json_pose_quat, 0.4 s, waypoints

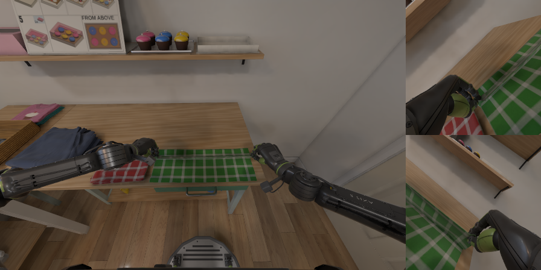R 454 -223 944, 54 15 -83, 80 23 56, 0, tips 17 41 124, 22 50 125, 7 48 125, -12 47 122, -27 49 109. L 459 222 930, 16 -3 -99, -97 19 -17, 0, tips 16 -47 122, 27 -54 126, 4 -52 125, -12 -47 122, -27 -49 109. Base. Head 0 46. Camera 102 0 1430, 70 0 -72, 0 -100 0
{"right": {"position": [0.454, -0.223, 0.944], "rotation": [0.177, 0.574, 0.764, 0.233], "gripper": 0.000, "thumb": [0.017, 0.041, 0.124], "index": [0.022, 0.050, 0.125], "middle": [0.007, 0.048, 0.125], "ring": [-0.012, 0.047, 0.122], "little": [-0.027, 0.049, 0.109]}, "left": {"position": [0.459, 0.222, 0.930], "rotation": [0.055, -0.633, 0.769, -0.063], "gripper": 0.000, "thumb": [0.016, -0.047, 0.122], "index": [0.027, -0.054, 0.126], "middle": [0.004, -0.052, 0.125], "ring": [-0.012, -0.047, 0.122], "little": [-0.027, -0.049, 0.109]}, "base": [0.000, 0.000, 0.000], "head": [0.001, 0.799]}

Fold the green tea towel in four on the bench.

{"right": {"position": [0.436, -0.224, 0.927], "rotation": [0.199, 0.567, 0.756, 0.260], "thumb": [0.019, 0.074, 0.106], "index": [0.018, 0.030, 0.116], "middle": [0.005, 0.038, 0.121]}, "left": {"position": [0.445, 0.222, 0.917], "rotation": [0.063, -0.632, 0.768, -0.076], "thumb": [0.019, -0.071, 0.108], "index": [0.020, -0.036, 0.118], "middle": [0.005, -0.045, 0.121]}}
